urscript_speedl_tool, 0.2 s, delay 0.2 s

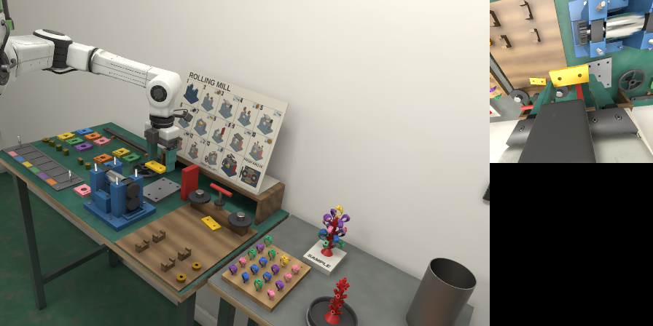R -184 551 1016, 0 100 0, -80 0 59, 65. Base. Camera 741, 6 46 89, 99 -12 0

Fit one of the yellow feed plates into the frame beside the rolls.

speedl(in_tool([-0.006, 0.207, 0.062, -0.02, 0.00, 0.01]), a=5)
rq_move(104)
set_base([0.000, 0.000, 0.00])
